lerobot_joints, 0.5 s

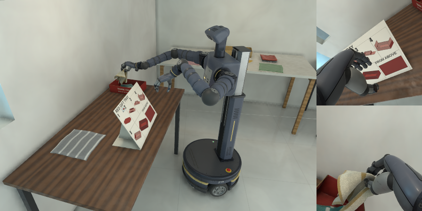R joints 85 55 -98 77 2 -48 98, 757 -470 968, 62 -31 -72, 65 -32 69, 4, tips 15 41 122, 21 59 125, 5 61 125, -13 56 122, -28 59 109. L joints 98 55 -74 128 70 -83 60, 480 156 1055, 10 -2 -99, -97 23 -11, 52, tips 15 -13 124, 21 -80 125, 4 -80 126, -13 -81 122, -27 -83 110. Torso joints 620. Base. Camera 668 1476 1703, -10 -86 -50, -99 12 -1
{"right_j1.pos": 85.2, "right_j2.pos": 55.2, "right_j3.pos": -97.6, "right_j4.pos": 77.0, "right_j5.pos": 1.8, "right_j6.pos": -47.9, "right_j7.pos": 97.6, "right_grip.pos": 4, "right_thumb_x.pos": 15.1, "right_thumb_y.pos": 41.4, "right_thumb_z.pos": 122.0, "right_index_x.pos": 21.1, "right_index_y.pos": 59.5, "right_index_z.pos": 124.9, "right_middle_x.pos": 4.5, "right_middle_y.pos": 60.6, "right_middle_z.pos": 124.8, "right_ring_x.pos": -13.0, "right_ring_y.pos": 56.1, "right_ring_z.pos": 121.7, "right_little_x.pos": -28.0, "right_little_y.pos": 58.7, "right_little_z.pos": 109.3, "left_j1.pos": 97.6, "left_j2.pos": 55.0, "left_j3.pos": -73.7, "left_j4.pos": 128.3, "left_j5.pos": 70.1, "left_j6.pos": -83.4, "left_j7.pos": 60.0, "left_grip.pos": 54, "left_thumb_x.pos": 15.0, "left_thumb_y.pos": -13.2, "left_thumb_z.pos": 124.5, "left_index_x.pos": 21.0, "left_index_y.pos": -80.0, "left_index_z.pos": 125.4, "left_middle_x.pos": 3.9, "left_middle_y.pos": -80.2, "left_middle_z.pos": 125.8, "left_ring_x.pos": -12.9, "left_ring_y.pos": -80.5, "left_ring_z.pos": 121.5, "left_little_x.pos": -27.4, "left_little_y.pos": -82.8, "left_little_z.pos": 109.6, "t1.pos": 620.2, "forward.pos": 0.0, "left.pos": 0.0, "turn_left.pos": 0.0}

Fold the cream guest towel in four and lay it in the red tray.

{"right_j1.pos": 85.0, "right_j2.pos": 55.9, "right_j3.pos": -97.5, "right_j4.pos": 77.9, "right_j5.pos": 1.2, "right_j6.pos": -48.5, "right_j7.pos": 97.8, "right_grip.pos": 0, "right_thumb_x.pos": 16.2, "right_thumb_y.pos": 48.1, "right_thumb_z.pos": 120.0, "right_index_x.pos": 20.2, "right_index_y.pos": 53.8, "right_index_z.pos": 123.0, "right_middle_x.pos": 4.6, "right_middle_y.pos": 57.8, "right_middle_z.pos": 123.6, "right_ring_x.pos": -13.0, "right_ring_y.pos": 55.9, "right_ring_z.pos": 121.6, "right_little_x.pos": -27.9, "right_little_y.pos": 58.6, "right_little_z.pos": 109.3, "left_j1.pos": 97.5, "left_j2.pos": 55.3, "left_j3.pos": -73.7, "left_j4.pos": 128.2, "left_j5.pos": 70.1, "left_j6.pos": -83.2, "left_j7.pos": 59.8, "left_grip.pos": 54, "left_thumb_x.pos": 15.2, "left_thumb_y.pos": -13.0, "left_thumb_z.pos": 124.5, "left_index_x.pos": 21.1, "left_index_y.pos": -79.7, "left_index_z.pos": 125.4, "left_middle_x.pos": 3.9, "left_middle_y.pos": -80.2, "left_middle_z.pos": 125.8, "left_ring_x.pos": -12.9, "left_ring_y.pos": -80.7, "left_ring_z.pos": 121.5, "left_little_x.pos": -27.3, "left_little_y.pos": -82.8, "left_little_z.pos": 109.6, "t1.pos": 620.2, "forward.pos": 2.1, "left.pos": 0.0, "turn_left.pos": 0.2}
